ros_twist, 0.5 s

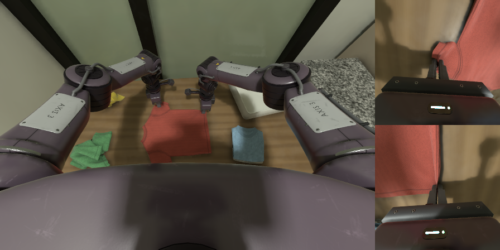R 545 -86 14, -7 0 -100, 100 2 -7, 3. L 585 160 15, -6 -2 -100, -98 -18 6, 5. Base. Head 0 64. Camera 118 0 722, 43 0 -90, 0 -100 0

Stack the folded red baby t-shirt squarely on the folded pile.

right_twist: {linear: {x: -0.011, y: 0.000, z: 0.020}, angular: {x: 0.00, y: -0.14, z: 0.01}}
right_gripper: {position: 0.001}
left_twist: {linear: {x: -0.025, y: -0.001, z: 0.044}, angular: {x: 0.00, y: -0.12, z: -0.05}}
left_gripper: {position: 0.007}
cmd_vel: {linear: {x: 0.000, y: 0.000}, angular: {z: 0.000}}
head: {pan: 0.00, tilt: 0.00}
